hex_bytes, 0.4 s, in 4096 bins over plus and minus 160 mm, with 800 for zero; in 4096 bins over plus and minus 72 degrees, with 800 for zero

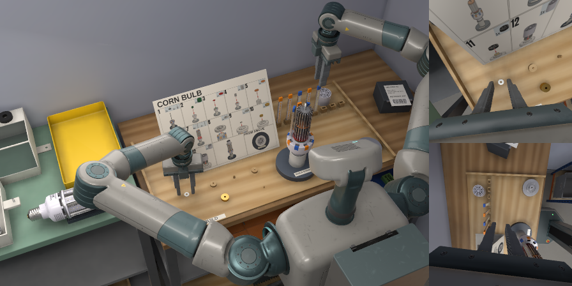R 340 1198 1321, 0 100 0, 27 0 -96, 27. L -132 1431 1025, 0 100 0, 99 0 11, 37. Base. Camera 1468, -2 76 65, 100 2 0

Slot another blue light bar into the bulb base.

99B64E8DF7FE7FB35DCA4800800800800800800B57800800800
